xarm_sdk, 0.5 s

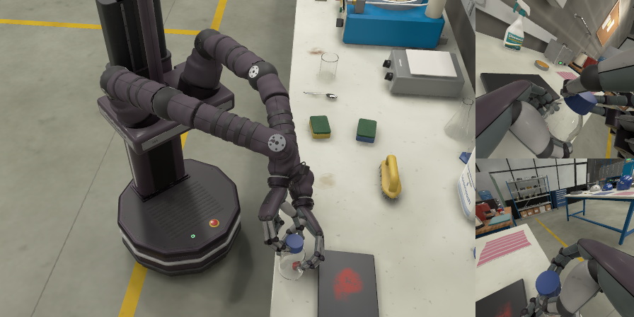R 883 -123 136, 70 2 -71, 3 -100 0, 40, tips 15 11 140, 23 66 140, 6 65 141, -9 37 57, -23 35 52. L 888 -118 60, 26 -87 -42, -96 -29 0, 62, tips 15 -3 140, 21 -79 141, 4 -80 141, -13 -79 136, -28 -75 121. Camera 1390 -688 1209, -56 43 -71, 61 79 -1
right.set_servo_cartesian([882.8, -123.1, 135.8, 179.8, -44.7, 1.8])
right.set_gripper_position(297)
right.move_thumb(14.7, 10.5, 139.5)
right.move_index(23.5, 65.6, 140.5)
right.move_middle(6.4, 65.4, 140.7)
right.move_ring(-8.8, 36.6, 57.4)
right.move_little(-22.6, 35.1, 52.0)
left.set_servo_cartesian([888.2, -117.6, 60.0, 180.0, -64.9, -72.9])
left.set_gripper_position(458)
left.move_thumb(15.3, -2.8, 140.1)
left.move_index(20.8, -78.9, 140.9)
left.move_middle(4.2, -79.7, 140.5)
left.move_ring(-12.5, -79.1, 136.0)
left.move_little(-27.6, -74.9, 121.0)

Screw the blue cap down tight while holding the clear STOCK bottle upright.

right.set_servo_cartesian([882.5, -122.6, 135.6, 179.8, -44.6, -1.2])
right.set_gripper_position(186)
right.move_thumb(16.5, 28.6, 137.5)
right.move_index(22.5, 56.6, 138.5)
right.move_middle(6.4, 55.4, 137.7)
right.move_ring(-8.8, 36.7, 57.4)
right.move_little(-22.6, 34.7, 52.4)
left.set_servo_cartesian([888.0, -117.7, 59.8, 179.9, -64.9, -72.9])
left.set_gripper_position(346)
left.move_thumb(15.8, -32.6, 136.1)
left.move_index(20.0, -60.8, 137.3)
left.move_middle(4.6, -68.6, 137.6)
left.move_ring(-12.2, -74.2, 135.2)
left.move_little(-27.7, -74.7, 120.9)
